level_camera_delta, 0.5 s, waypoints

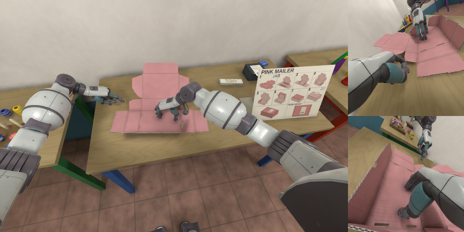R -38 730 522, 0 100 1, -96 0 26, 71, tips 21 12 153, 30 103 155, 6 104 154. L -395 711 607, 16 98 8, -90 17 -41, 0, tips 44 -96 117, 40 -136 150, 8 -50 80. Base. Head -9 54. Camera 1532, 0 81 59, 100 0 0

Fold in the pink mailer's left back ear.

R501516500500500500503t500501500i500508500m500501501 L549505509503505502500t500500500i500500500m500500500 B500500500
